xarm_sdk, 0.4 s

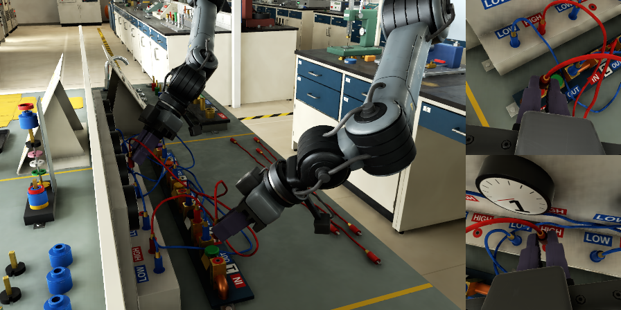R 462 55 121, 66 25 -71, 35 -93 1, 11. L 362 401 120, 55 -45 -71, -64 -77 0, 11. Base. Camera 535 960 493, -29 -87 -39, -95 32 0
right.set_servo_cartesian([462.3, 55.4, 121.1, 179.6, -45.0, 21.1])
right.set_gripper_position(104)
left.set_servo_cartesian([362.2, 400.9, 119.8, 179.8, -45.1, -39.3])
left.set_gripper_position(104)
base.move(0.0, 0.0, 0.0)

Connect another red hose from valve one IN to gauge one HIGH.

right.set_servo_cartesian([461.4, 54.9, 95.1, 179.6, -44.8, 21.1])
right.set_gripper_position(3)
left.set_servo_cartesian([362.0, 401.4, 95.6, 180.1, -44.8, -39.6])
left.set_gripper_position(3)
base.move(0.0, 0.2, 0.0)
